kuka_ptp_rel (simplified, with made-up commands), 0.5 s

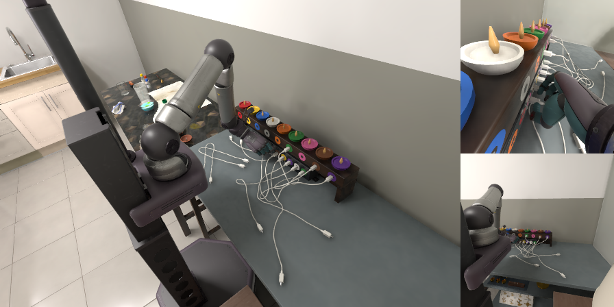R joints -18 65 13 102 93 -66 22, 522 50 36, 50 -17 -85, -5 -98 17, 10, tips 16 30 106, 17 65 108, 6 44 65, -10 42 58, -22 41 52. Torso joints 777. Base. Camera -40 -634 801, 35 67 -65, 82 -55 -13

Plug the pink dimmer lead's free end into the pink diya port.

PTP_REL {A1 5.92, A2 -11.69, A3 0.49, A4 13.17, A5 3.97, A6 1.72, A7 2.44}
GRIP(10.6)
SET_thumb({thumb_x 1.2, thumb_y -0.6, thumb_z 0.7})
SET_index({index_x 0.3, index_y -1.0, index_z 0.1})
SET_middle({middle_x 0.0, middle_y -0.1, middle_z 3.9})
SET_ring({ring_x 0.1, ring_y 0.0, ring_z 4.7})
SET_little({little_x 1.1, little_y -0.1, little_z 3.2})
